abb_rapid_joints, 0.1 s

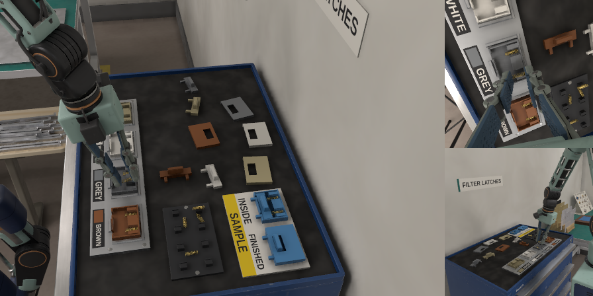R joints 34 13 8 132 11 22 -126, 404 -157 51, 24 0 -97, 97 0 24, 23. Torso joints 434. Camera 454 -837 716, 15 73 -67, 98 -18 2
MoveAbsJ [34.4,13.4,8.1,132.0,11.0,22.5,-126.4], vmax, fine, tool0;
g_MoveTo 22.6;
Set_torso [434.0];

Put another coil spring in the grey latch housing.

MoveAbsJ [34.5,13.9,8.1,131.8,11.1,22.4,-126.5], vmax, fine, tool0;
g_MoveTo 20.7;
